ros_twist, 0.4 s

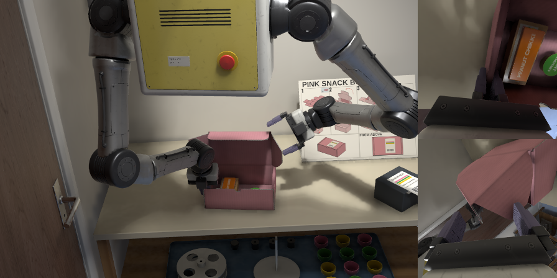R 301 -142 217, -20 87 -45, -23 -49 -84, 94. L 219 90 64, 31 1 -95, 4 -100 0, 9. Base. Camera -1151 -263 1028, 85 20 -48, 19 -98 -7

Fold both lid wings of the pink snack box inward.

right_twist: {linear: {x: -0.013, y: 0.014, z: 0.005}, angular: {x: -0.01, y: 0.00, z: -0.05}}
right_gripper: {position: 0.094}
left_twist: {linear: {x: 0.000, y: 0.000, z: 0.000}, angular: {x: 0.00, y: 0.00, z: 0.00}}
left_gripper: {position: 0.006}
cmd_vel: {linear: {x: 0.000, y: 0.000}, angular: {z: 0.000}}
